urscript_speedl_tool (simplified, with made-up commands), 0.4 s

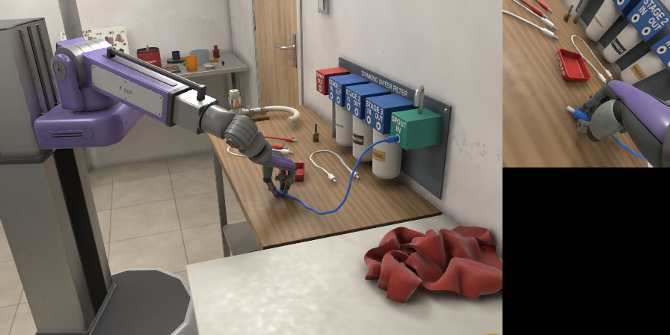R 40 597 1153, 3 100 -4, 84 0 54, 9, tips 16 35 122, 23 60 122, 6 58 123, -8 28 64, -17 31 56. Base. Camera 1415, -3 41 91, 100 6 0

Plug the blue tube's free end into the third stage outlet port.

speedl(in_tool([-0.046, 0.046, -0.067, -0.16, -0.03, 0.37]), a=5)
rq_move(255)
set_thumb([-0.001, 0.002, -0.002])
set_index([0.000, 0.000, 0.000])
set_middle([0.000, 0.000, 0.000])
set_ring([0.000, 0.003, -0.002])
set_little([0.000, 0.000, 0.000])
set_base([0.000, 0.000, 0.000])
